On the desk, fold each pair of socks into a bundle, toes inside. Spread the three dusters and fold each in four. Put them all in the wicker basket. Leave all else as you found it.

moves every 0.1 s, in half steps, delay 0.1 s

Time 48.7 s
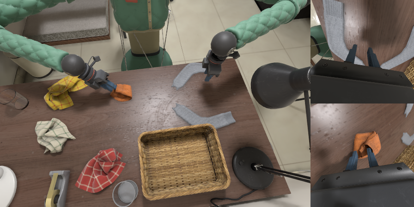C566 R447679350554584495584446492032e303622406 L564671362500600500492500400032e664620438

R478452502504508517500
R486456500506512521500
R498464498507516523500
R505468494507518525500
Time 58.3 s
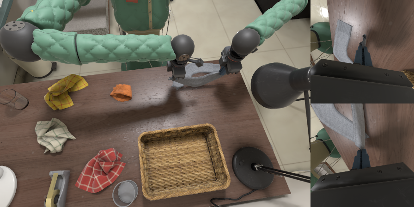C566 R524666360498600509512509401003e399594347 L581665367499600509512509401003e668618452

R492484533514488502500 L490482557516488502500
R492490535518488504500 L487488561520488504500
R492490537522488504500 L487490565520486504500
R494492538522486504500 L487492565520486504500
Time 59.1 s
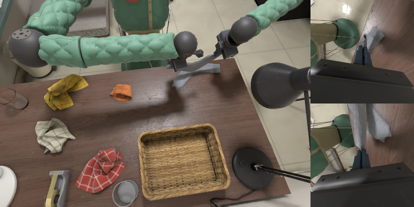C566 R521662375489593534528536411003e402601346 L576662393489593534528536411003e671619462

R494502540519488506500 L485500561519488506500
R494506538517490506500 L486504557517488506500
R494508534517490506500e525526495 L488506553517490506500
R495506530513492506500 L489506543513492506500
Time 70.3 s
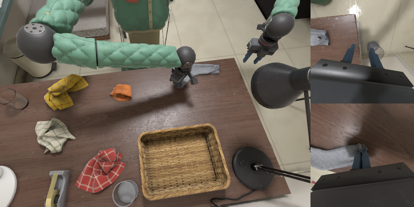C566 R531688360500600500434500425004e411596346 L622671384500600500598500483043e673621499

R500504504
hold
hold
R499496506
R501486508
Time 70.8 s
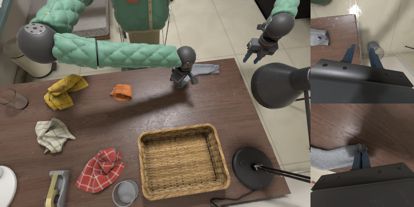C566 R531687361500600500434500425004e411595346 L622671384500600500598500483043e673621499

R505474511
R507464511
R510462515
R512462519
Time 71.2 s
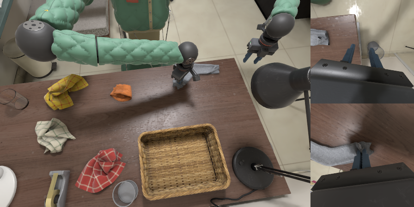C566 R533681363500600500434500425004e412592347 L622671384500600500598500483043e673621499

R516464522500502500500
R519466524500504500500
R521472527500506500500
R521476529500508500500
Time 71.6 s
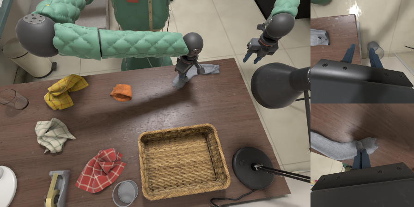C566 R537675368500600500432500426004e417588348 L622671384500600500598500483043e673621499

R521482529500512500500
R521486529500514500500
R517490524500512498500
R512494519500508498500
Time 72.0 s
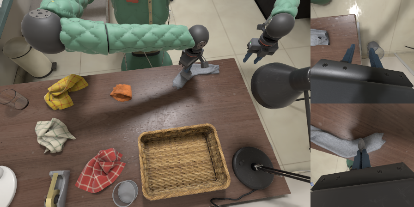C566 R542672373500600500426500433004e422586348 L622671384500600500598500483043e673621499

R505496511500506500500
R502496504
hold
hold
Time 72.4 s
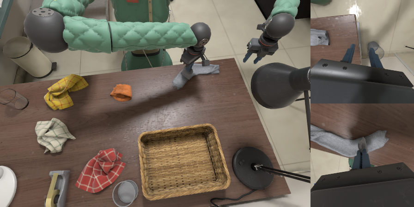C566 R543672374500600500424500435004e423586348 L622671384500600500598500483043e673621499

hold
R506500505498502504500
R513502510493504511500
R521504514488508517500 L500498502
R524506517486510521500e591474518
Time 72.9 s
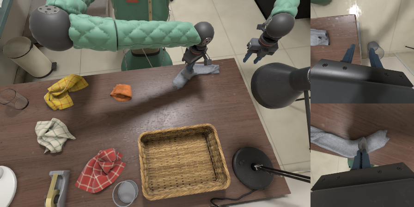C566 R546673376493600495423491437004e432583350 L622671384500600500598500483043e673621499

R526508517485512523500e600474523
R526512517485512524500e606480528
R523516515483512524500
R523520515483512522500
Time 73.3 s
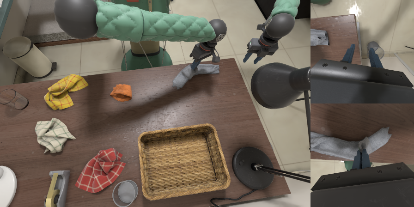C566 R551676379474596486421471446004e452577356 L622671384500600500598500483043e673621499

R521522512484510518500
R517524512484508516500
R511522509487508513500
R507518509491506511500
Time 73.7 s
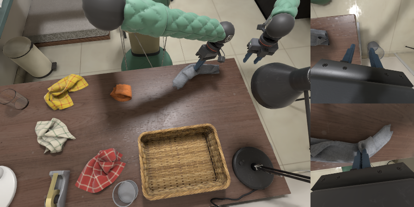C566 R556682381462590478422456455004e467576361 L622671384500600500598500483043e673621499

hold
hold
R498498502
R498498502
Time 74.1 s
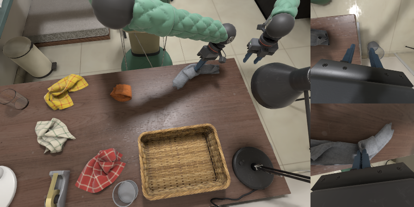C566 R556683382459588477423453457004e470577362 L622671384500600500598500483043e673621499

R498498502500500500510
R498496502500500500504
R500496502500500500510
hold
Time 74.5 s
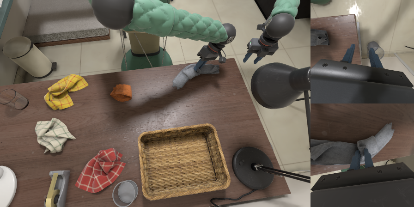C566 R556683382459588477423453457005e470577362 L622671384500600500598500483043e673621499

R500496502498500500518
R502494504
R504492504500500500510
R504488504
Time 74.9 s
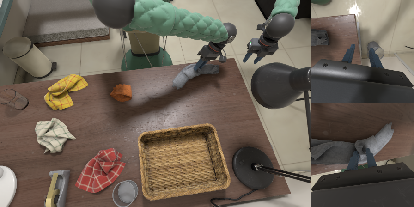C566 R557682382459588477423453457033e471577363 L622671384500600500598500483043e673621499

R505484507502500496505
R515466510507498489500
R519450512512494481500
R511454507514492479500
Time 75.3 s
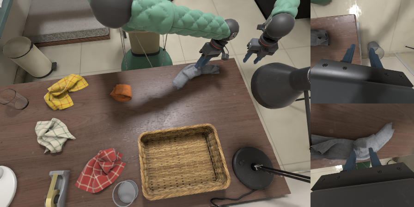C566 R560676384466592481421461453038e466575361 L622671384500600500598500483043e673621499

R498468498514492479500
R481478486514490479500
R467482474512488481500
R457484467512490481500
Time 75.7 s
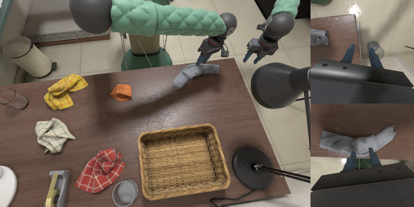C566 R557671381481597488420478444038e451577355 L622671384500600500598500483043e673621499

R452486464512490481500
R446488460512490481500
R446490462512488483500
R452494464510488485500
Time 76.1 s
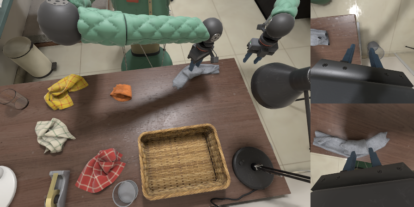C566 R547669372495600496423494437038e429582350 L622671384500600500598500483043e673621499

R455500467507488489500
R457508469505488494500
R457516471502488500500
R461520473500488500500
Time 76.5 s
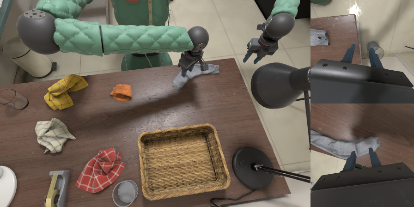C566 R538671365500600500429500430038e415588348 L622671384500600500598500483043e673621500

R462522476500488500500
R468520480500490500500
R476516485500494500500
R487508492
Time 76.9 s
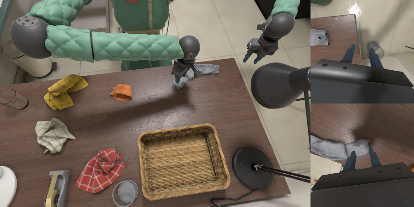C566 R531676361500600500434500425038e409591347 L622671384500600500598500483043e673621499

hold
hold
hold
R498506504e510500499
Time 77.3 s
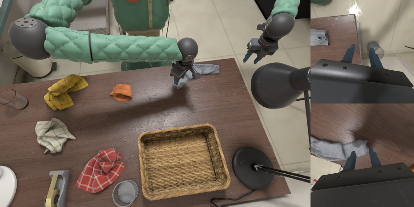C566 R531676360500600500434500425038e408592347 L622671384500600500598500483043e673621500

R496516504498498500497e512508497
R496524504
R497530506500500500500
R498532504
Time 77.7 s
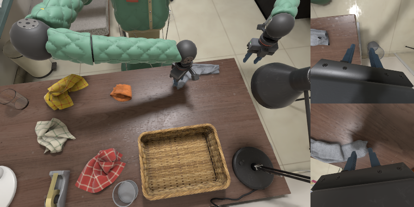C566 R530681361500600500434500424035e409593347 L622671384500600500598500483043e673621499

R498534504
R498528502
R498520502
hold
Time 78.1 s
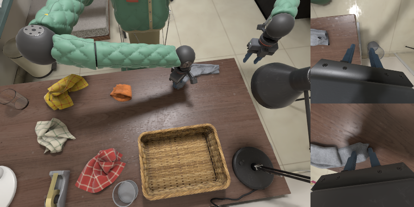C566 R530688361500600500434500425036e410597346 L622671384500600500598500483043e673621499

R498500502500500500497
R500502502500500500496
R498502502500500500508
R498502502500500500510
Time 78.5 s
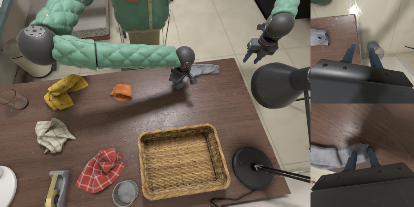C566 R530688361500600500434500425032e410597346 L622671384500600500598500483043e673621499

hold
hold
R498500502498500500490
hold
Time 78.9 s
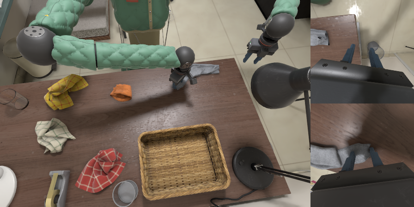C566 R530688361500600500434500425044e409597346 L622671384500600500598500483043e673621499

hold
R498502502500500502500
hold
hold
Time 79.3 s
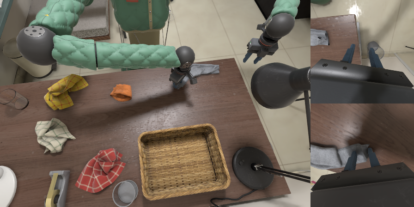C566 R530688361500600500434500425034e410597346 L622671384500600500598500483043e673621499

R498502502500500500494
R500502502500500500490
R500502504
R500500504498500500492
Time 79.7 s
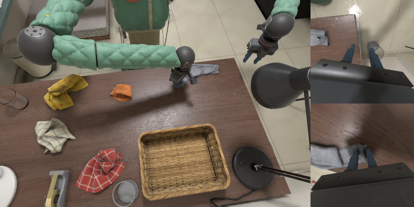C566 R531688361500600500434500425024e410598346 L622671384500600500598500483043e673621499

R502502504
R502502504500500502495
R501502506
R499502506500500500497
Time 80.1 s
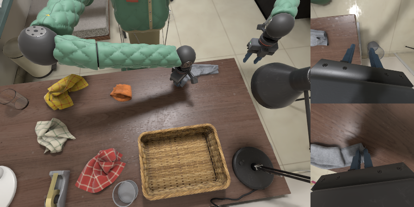C566 R531688362500600500434500425011e411597346 L622671384500600500598500483043e673621499

R500502504
R500502504500500500495
R501502506
hold
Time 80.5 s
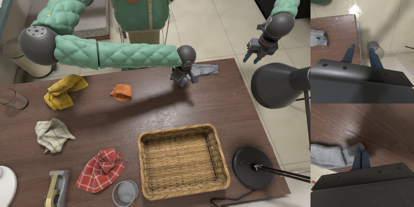C566 R532688362500600500434500425003e411597346 L622671384500600500598500483043e673621499

hold
hold
R499492506
R503482508
R505470509
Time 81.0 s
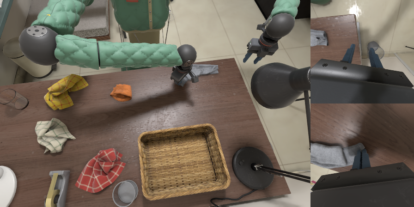C566 R532687363500600500434500424003e412597346 L622671384500600500598500483043e673621499

R507462511
R510460515500502500500
R514462520500504500500e526478505
R519466524500504500500e530482503
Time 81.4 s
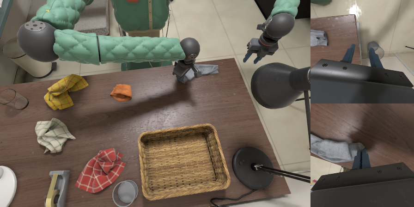C566 R535679366500600500433500425003e414592347 L622671384500600500598500483043e673621500

R523470527500506500500
R525476531500512500500
R524484533498516500500
R525490529495518506500
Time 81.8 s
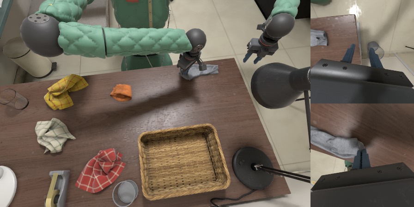C566 R540675372500600500428499431003e420588348 L622671384500600500598500483043e673621499

R525494525490518513500
R528502521488516521500
R528506517483514524500
R526510515481514526500
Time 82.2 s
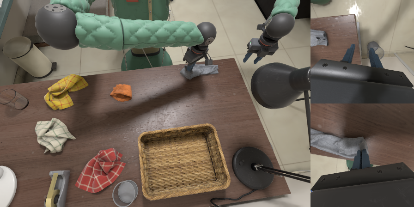C566 R546675377486599492421484441003e438582351 L622671384500600500598500483043e673621499

R521512514481514524500
R517516512483514522500
R515516510484512520500
R511516509486510519500
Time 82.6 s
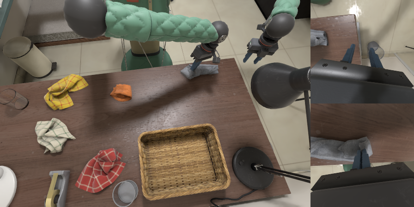C566 R551679379468593482420463452003e456578357 L622671384500600500598500483043e673621499

R509512509488508513500
R504506504493504507500
hold
hold
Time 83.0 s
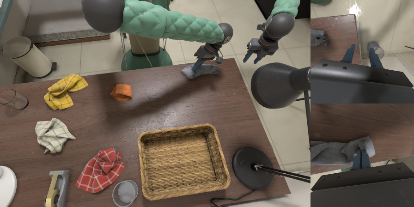C566 R552681380461590479422456457003e463577359 L622671384500600500598500483043e673621499

R498498502500500500510
R500498502500500500504
R500498502500500500510
R500496502
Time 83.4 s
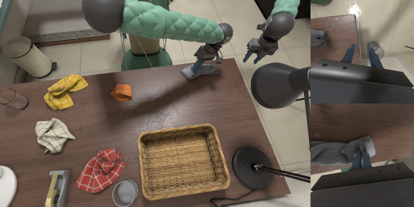C566 R552681380461590479422456456005e463578359 L622671384500600500598500483043e673621499

R500494502500500500517
R500492504
R502492504500500498509
R506490505
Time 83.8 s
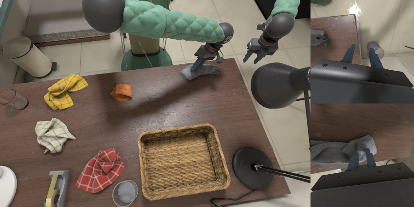C566 R553680380462590479421456456031e463577359 L622671384500600500598500483043e673621499

R507484507503498494503
R515464512510496485500
R519444512515492477500
R504442504517486478500
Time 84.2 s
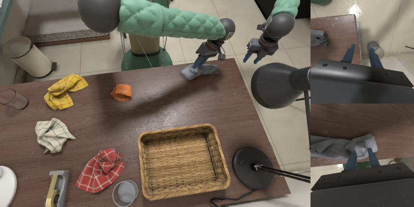C566 R556674382471594483419467451034e458577358 L622671384500600500598500483043e673621499

R481452492516480480500
R454464479516476482500
R437468471514476481500
R423470465514476481500e372524473
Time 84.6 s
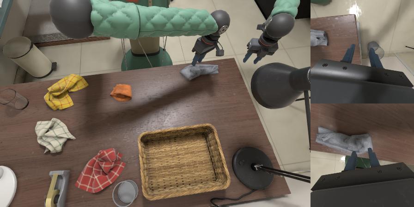C566 R548665378487599491425484436034e437578352 L622671384500600500598500483043e673621499

R417474466514474481500e370528479
R417480470514476485500e379532486
R420486475509476489500
R422488475505478494500
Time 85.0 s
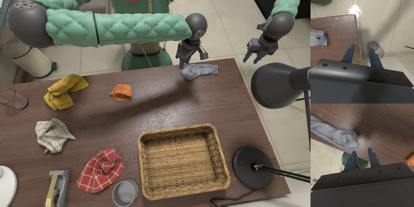C566 R531661371499600499437499422034e409583349 L622671384500600500598500483043e673621500

R420488475502478498500
R418490479502478500500
R414492478500476502500
R414492480500478502500e418508515
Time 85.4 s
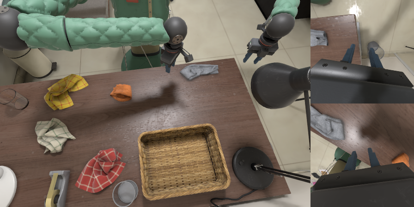C566 R514660365500600500451500413034e390586351 L622671384500600500598500483043e673621500

R412494480500478500500e417512519
R413494482500480500500e417514521
R419496485500480500500e425516522
R433496488500484500500
